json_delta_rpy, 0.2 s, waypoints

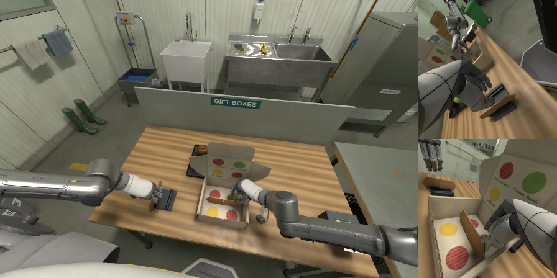R 449 -20 82, 0 34 -94, 68 69 25, 6, tips 16 35 134, 17 66 136, 7 47 80, -11 44 71. L 342 327 120, 19 4 -98, -8 100 2, 24, tips 15 -31 134, 24 -71 135, 7 -71 136, -11 -71 131. Camera 130 21 779, 66 17 -73, 24 -97 0

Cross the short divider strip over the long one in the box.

{"right": {"position": {"x": -0.5, "y": 0.1, "z": -5.7}, "rotation": {"roll": 0.2, "pitch": 0.0, "yaw": -0.1}, "grip": 0.14, "thumb": {"thumb_x": -1.9, "thumb_y": -8.9, "thumb_z": 1.6}, "index": {"index_x": -0.1, "index_y": 0.1, "index_z": 0.0}, "middle": {"middle_x": -0.1, "middle_y": -0.2, "middle_z": -0.5}, "ring": {"ring_x": 0.0, "ring_y": 0.0, "ring_z": 0.1}}, "left": {"position": {"x": -12.0, "y": 8.3, "z": -5.5}, "rotation": {"roll": 0.7, "pitch": -2.7, "yaw": -4.7}, "thumb": {"thumb_x": -0.5, "thumb_y": 0.0, "thumb_z": 0.0}, "index": {"index_x": 0.0, "index_y": -0.4, "index_z": -0.3}, "middle": {"middle_x": 0.0, "middle_y": -0.2, "middle_z": 0.1}, "ring": {"ring_x": 0.0, "ring_y": -0.2, "ring_z": 0.0}}}
